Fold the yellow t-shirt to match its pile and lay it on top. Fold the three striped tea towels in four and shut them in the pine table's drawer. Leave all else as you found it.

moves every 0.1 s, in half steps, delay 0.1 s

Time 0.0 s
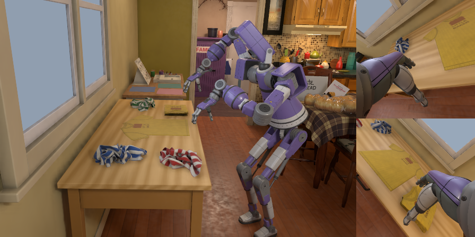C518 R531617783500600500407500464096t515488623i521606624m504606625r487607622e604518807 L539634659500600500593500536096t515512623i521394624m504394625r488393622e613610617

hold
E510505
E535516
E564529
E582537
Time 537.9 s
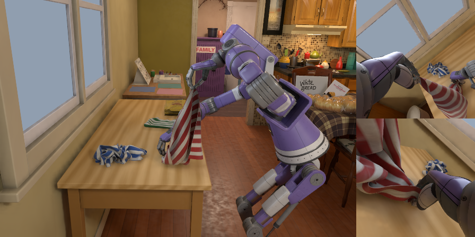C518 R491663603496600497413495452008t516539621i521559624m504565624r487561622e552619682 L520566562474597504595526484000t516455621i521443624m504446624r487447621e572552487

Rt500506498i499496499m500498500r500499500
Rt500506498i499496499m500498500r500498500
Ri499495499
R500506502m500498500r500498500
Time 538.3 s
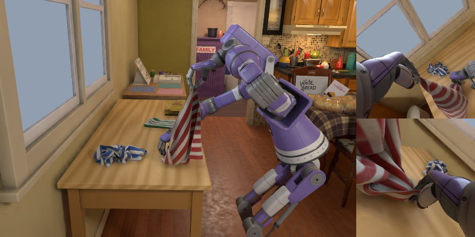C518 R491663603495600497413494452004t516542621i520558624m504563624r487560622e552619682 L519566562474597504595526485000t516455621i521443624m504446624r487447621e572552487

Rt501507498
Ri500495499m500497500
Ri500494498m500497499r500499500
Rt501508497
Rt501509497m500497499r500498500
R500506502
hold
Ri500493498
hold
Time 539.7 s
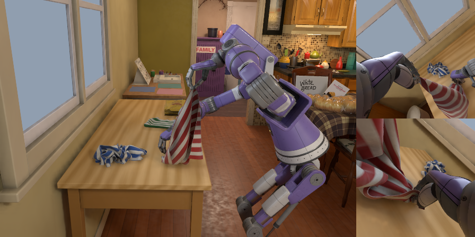C518 R491658605495600497413494452002t516542622i521557624m504560624r487557622e552616684 L519566562475597504595526485000t516455621i521443624m504446624r487447621e572552487

R512424528500502504500r500499500 L500500492500502500500
R514424532500504502500 L498502490500504500500
R518428536498504502500t501510496i500492497m501497499e506462536 L498504488500506500500
R520432540498504502500r500499500 L498506486500508500500
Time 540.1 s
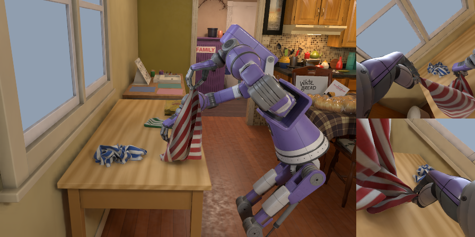C518 R494642611492600497412492454002t516542622i521558625m504560624r487556622e553610691 L519566560475597505595526482000t516455621i521443624m504446624r487447621e574554485

R522432544498504502500 L498508486500508498500
R524434548500504502500 L498508486500506498500
R524438548500506502500 L498508486500506500500
R524440548498506502500 L498510484500506500500
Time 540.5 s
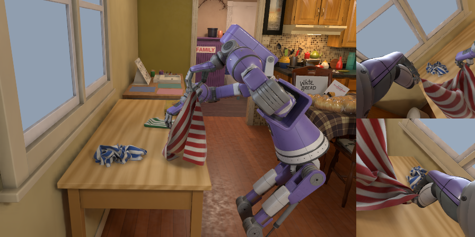C518 R499628621490599496410489457001t516542622i521558625m504560624r487555622e557603699 L518568557476597506594525477000t516455621i521443624m504446624r487447621e577557483

R524438548498504502500 L498510484500506500500
R524438548500504502500 L498510484500506498500
R524436550500504502500 L498510484500506498500
R524438548498506502500 L498512482500506500500
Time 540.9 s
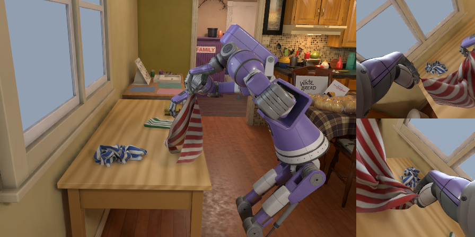C518 R504616631488599495409487460001t516542622i521558625m504560624r487555622e562596707 L518570553477597507593524473000t516455621i521443624m504446624r487447621e580561480

R522436548498506502500 L498512482498508500500
R522436546498506504500e534458530 L498512482498508498500
R520434546500508504500 L498512480500508498500
R522436548500508504500 L498514480500506498500
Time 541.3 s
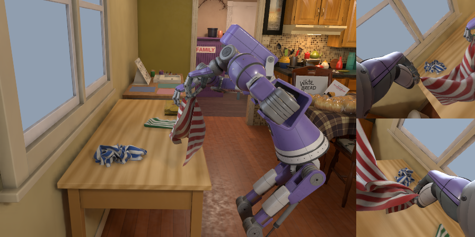C518 R508602641485599495408484465001t516542622i521558625m504560624r487555622e569588714 L518572550478597508592523468000t516455621i521443624m504446624r487447621e584564478

R522436548498508504500 L498516478500506498500
R520438548498508504500 L496516478500508498500t501492497
R520436548498506502500 L496516478498508498500
R520438546500506502500 L496518478498506498500i499508498
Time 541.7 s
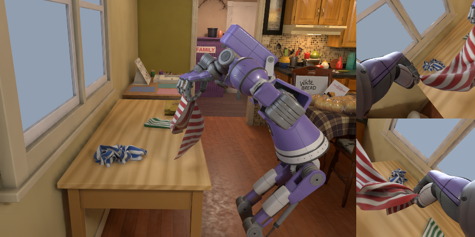C518 R512589651482598495407481470001t516542622i521558625m504560624r487555622e577582718 L517576545480598508590522463000t516455621i521443624m504446624r487447621e588567476

R516450538500506502500 L498516482500506498500m500501500
R512464528500504502500 L498510486500504498500
R506480516 L500506492r500501500
R502494506500502500500 Lt501491497i500508497m500501500
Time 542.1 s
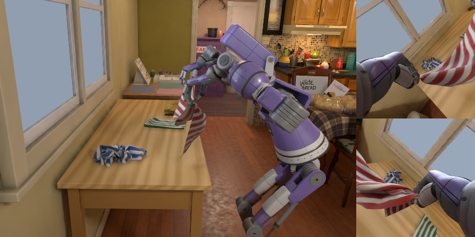C518 R515581657480598495406480472001t516542622i521558625m504560624r487555622e581579720 L517578542481598509589521460000t516456622i521443625m504447624r487447621e590569475

hold
hold
Lt501491496i499509497m500501499r500501500
hold
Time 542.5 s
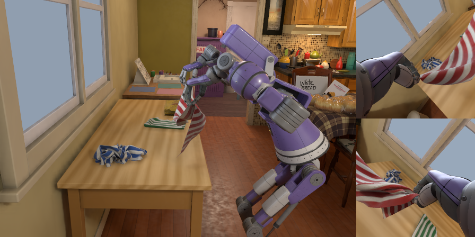C518 R515581657480598495406480473001t516542622i521558625m504560624r487555622e581579720 L517578542481598508589521460000t516455622i521443625m504447624r487448621e590569475

hold
hold
hold
hold
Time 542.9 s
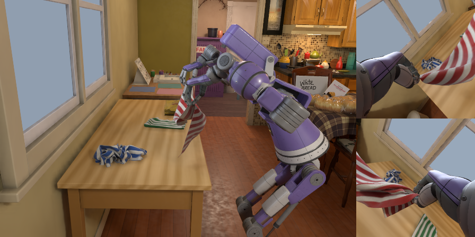C518 R515581657480598495406480473001t516542622i521558625m504560624r487555622e581579720 L517578542481598508589521460000t515455622i521443625m504448623r487449621e590569475

hold
hold
hold
hold
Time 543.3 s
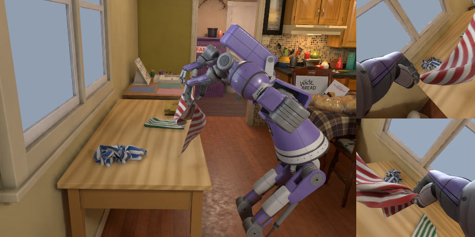C518 R515581657480598495406480473001t516542622i521558625m504560624r487555622e581579720 L517578542481598508589521460000t515455622i521443625m504448623r487449621e590569475

hold
hold
hold
hold
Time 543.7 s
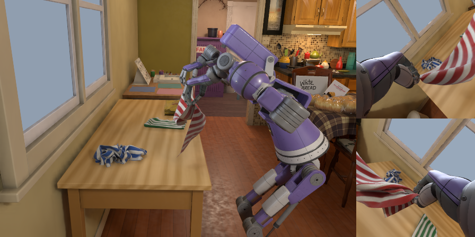C518 R515581657480598495406480473001t516542622i521558625m504560624r487555622e581579720 L517578542481598508589521460000t515455622i521443625m504448623r487449621e590569475

hold
hold
hold
hold
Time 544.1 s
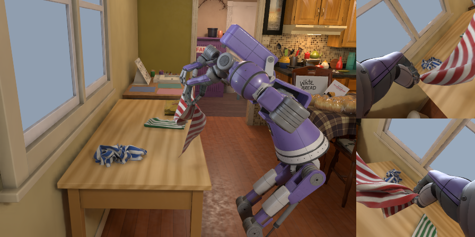C518 R515581657480598495406480473001t516542622i521558625m504560624r487555622e581579720 L517578542481598508589521460000t515455622i521443625m504448623r487449621e590569475

hold
hold
hold
hold
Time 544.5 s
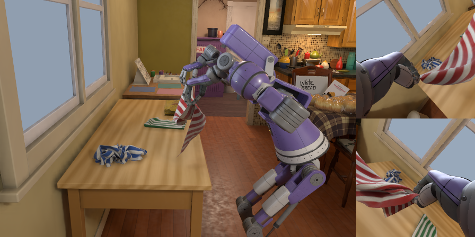C518 R515581657480598495406480473001t516542622i521558625m504560624r487555622e581579720 L517578542481598508589521460000t515455622i521443625m504448623r487449621e590569475

R504512500 L502514500
R510528500 L506530500
R514546500500502498500 L512550500498502498500
R516560502500504496500 L514562500
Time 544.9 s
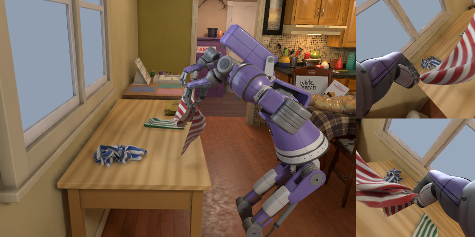C518 R517586657481598495406480474001t516542622i521558625m504560624r487555622e585580721 L518584542481598508589520460000t515455622i521443625m504448623r487449621e593571475

R512568502500504494500 L512568500498500498500
R508572500500504494500 L510568500500500498500
R504572500502504494500 L508566500500500496500
R500572500502504494500 L504564500
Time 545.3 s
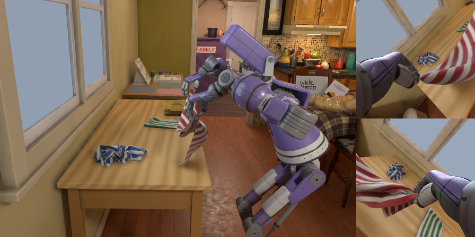C518 R519599657484599496404484476001t516542622i521558625m504560624r487555622e590581723 L520596542483598508590519460000t515455622i521443625m504448623r487449621e597574474

R492570500 L498560500498504496500
R482570500500502496500 L494556502498508496500
R472564500500502496500 L488548504498508498500
R462562500e474522490 L484544504498508498500
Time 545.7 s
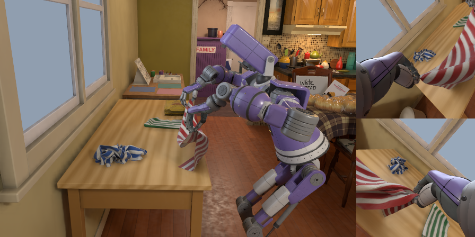C518 R516613657487599497403487478001t516542622i521558625m504560624r487555622e592583723 L520608542486599507589516456000t515455622i521443625m504448623r487449621e598576473

R458558500502500498500 L484540504498508498500
R456556500502500498500 L484536504498510496500e482500502
R456556498 L484532504498510498500e482498502
R452556500500500498500 L482530504498510498500e482498502
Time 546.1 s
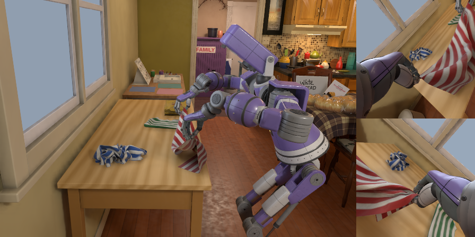C518 R507627657490599498403489478001t516542622i521558625m504560624r487555622e585590720 L516617543488599506585513450000t515455622i521443625m504448623r487449621e594577474

R452556500 L482530504498510498500
R450552500 L480524502500510498500
R450550498500500500500 L482524502500510498500
R450548498 L484524504498510498500
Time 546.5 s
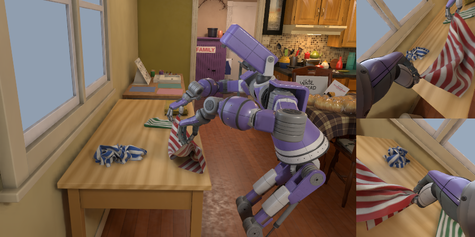C518 R497638657491600498403491478001t516542622i521558625m504560624r487555622e578597717 L512622544490599507582512444000t515455622i521443625m504448623r487449621e591578475

R448550498 L484524504498510498500
R448550500502500500500 L486524504498510498500
R448550500 L486524506500512500500
R448548500500500500500 L486526506500512500500
